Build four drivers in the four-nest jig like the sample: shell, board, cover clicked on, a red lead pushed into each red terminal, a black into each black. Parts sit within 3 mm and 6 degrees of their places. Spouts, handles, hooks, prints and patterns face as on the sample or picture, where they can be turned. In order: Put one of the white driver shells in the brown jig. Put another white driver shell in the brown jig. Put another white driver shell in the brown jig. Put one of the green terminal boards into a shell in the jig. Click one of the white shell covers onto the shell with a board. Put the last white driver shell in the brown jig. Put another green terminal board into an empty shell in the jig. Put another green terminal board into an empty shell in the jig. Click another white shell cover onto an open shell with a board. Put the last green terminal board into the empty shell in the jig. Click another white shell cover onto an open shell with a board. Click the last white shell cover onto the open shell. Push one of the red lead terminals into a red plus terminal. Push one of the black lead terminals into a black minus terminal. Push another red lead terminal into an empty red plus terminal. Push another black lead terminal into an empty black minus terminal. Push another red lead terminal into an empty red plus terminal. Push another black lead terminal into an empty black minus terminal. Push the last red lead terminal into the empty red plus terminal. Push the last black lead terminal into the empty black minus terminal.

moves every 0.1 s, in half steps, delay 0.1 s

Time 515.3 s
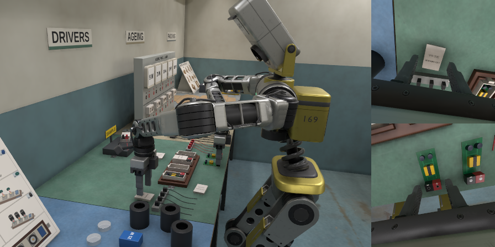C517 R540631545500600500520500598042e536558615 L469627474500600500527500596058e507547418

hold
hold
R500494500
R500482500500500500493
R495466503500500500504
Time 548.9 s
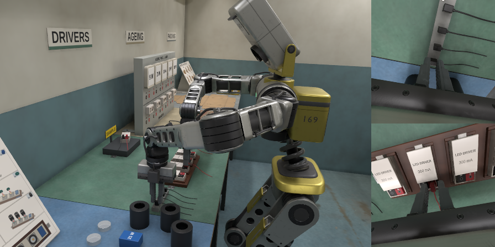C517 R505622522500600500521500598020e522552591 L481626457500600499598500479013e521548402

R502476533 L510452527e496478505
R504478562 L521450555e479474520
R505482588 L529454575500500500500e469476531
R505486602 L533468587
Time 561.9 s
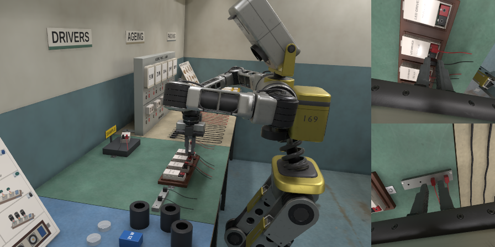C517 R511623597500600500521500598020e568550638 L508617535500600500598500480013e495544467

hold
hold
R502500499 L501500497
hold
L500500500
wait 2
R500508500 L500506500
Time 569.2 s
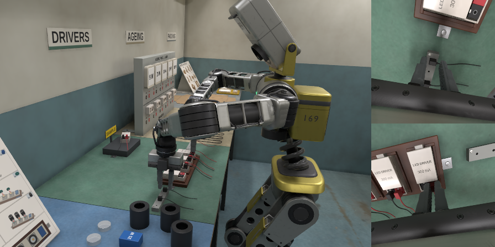C517 R512624557499600500519500598008e542552621 L487628480500600500598500479025e508547416

R503504501
R502502499 L498500501500500500500
R502502499500498500512
hold
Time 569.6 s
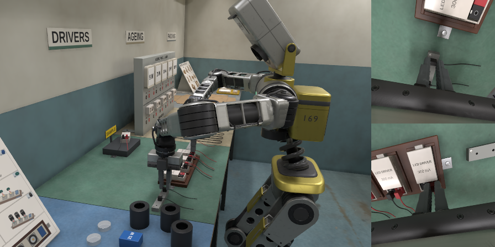C517 R513624557499600500519500598020e541552621 L486628480500600500598500479013e508547416

hold
hold
R500496500 L500498500
R500486500 L500488500
R501476502 L500474500
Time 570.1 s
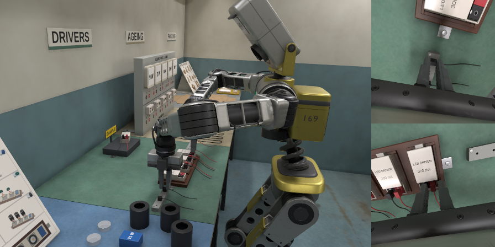C517 R513623557499600500518500598020e542551621 L486627480500600500598500479013e508547416

R500474513 L500460500
R499476532500502500500 L501450502
R501480561 L506446515
R501482586 L511450533e489472522
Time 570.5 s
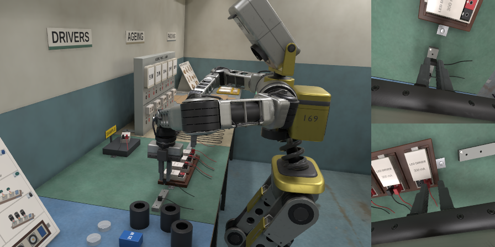C517 R513618564499600500519500598020e547549626 L486617481500600500598500479013e509543415

R501488598499502498500 L524462565e473476547
R502496599 L534476591e460482574
R501508598502502499500 L537486605e457484592
R502518597 L538490607500498500500
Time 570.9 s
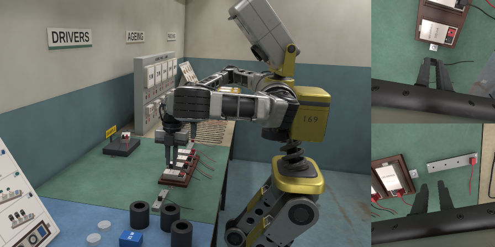C517 R513617585500600500520500598020e563549635 L493611498500600499598500479013e502538429

R501524590 L538492607
R501526581 L538496607
R500522559500502500500 L537500605e483500603
R499514537 L538506604502498499500e491502605
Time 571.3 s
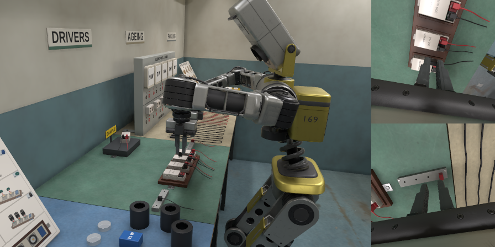C517 R513622602500600500521500598020e573551639 L501610521500600499598500480013e496538452

R501506518e505494502 L537514605e498510606
L537522605e505518606
L536526599e512524602
R499500498 L532526588e517526591
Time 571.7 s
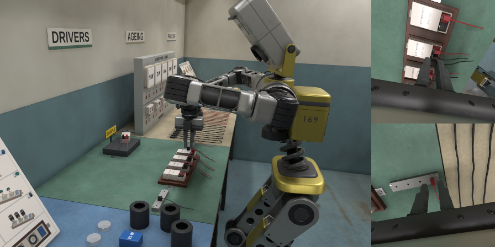C517 R513623604500600500521500598020e574550639 L509614543501600499598499481013e497541475

L521522564e516520562
L512514539e511512537
L504508516
hold
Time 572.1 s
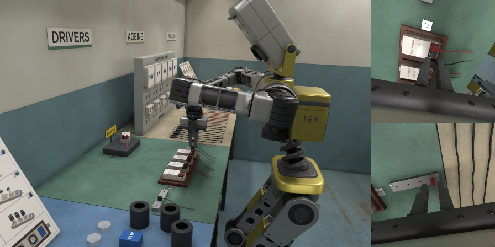C517 R513623604500600500521500598020e574550639 L512617553501600500598499481013e500544484

hold
hold
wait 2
L502500499
hold
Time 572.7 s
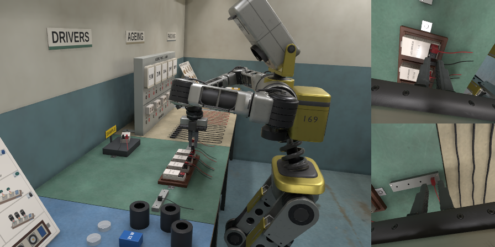C517 R513623604500600500521500598020e574550639 L512617553501600500598499480013e500544484

hold
L500498500500498500500
hold
hold
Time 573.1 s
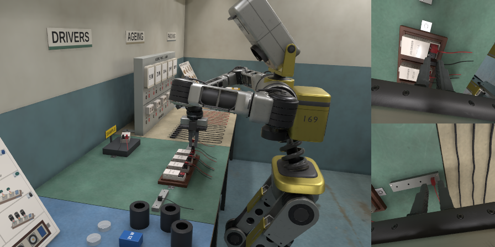C517 R513623604500600500521500598020e574550639 L512617553500600500598500481013e500544484

R500508500 L500508500
R500518500 L500514500
R500526500 L501514502
R500528500 L499510503
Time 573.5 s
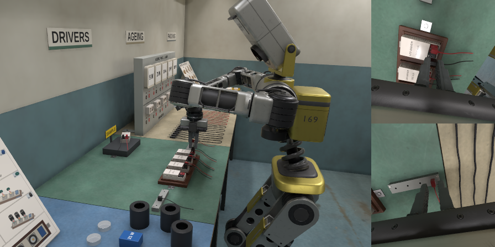C517 R513626604500600500521500598020e573551639 L512619553500600500598500481013e500545485

R500522500 L500510500
R500514500 L500512500
R500508500 L500516500
L500520500
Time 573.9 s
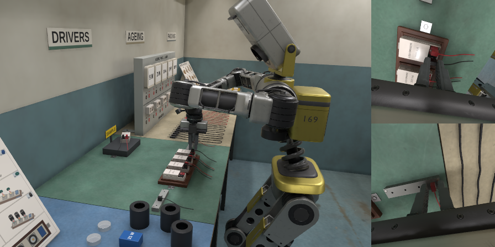C517 R513629604500600500521500598020e572552639 L512621553500600500598500481013e500547485

L500524500
L502526499
L502526499
hold
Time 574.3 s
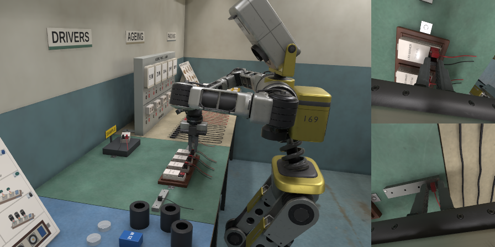C517 R513629604500600500521500598020e572552639 L512623553500600500598500481013e500548485

hold
R498500501500500500480 L501508497
L501502497
L501500497
L502498499500502500512
